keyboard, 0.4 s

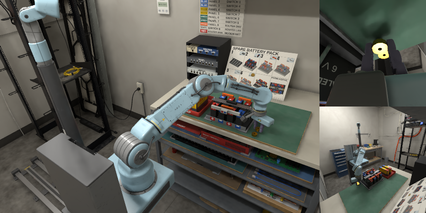R 442 796 959, 0 100 0, 54 0 -84, 25. Base. Camera 836, -5 54 84, 100 9 0

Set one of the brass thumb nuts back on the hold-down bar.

> r49 w2 q4 x24
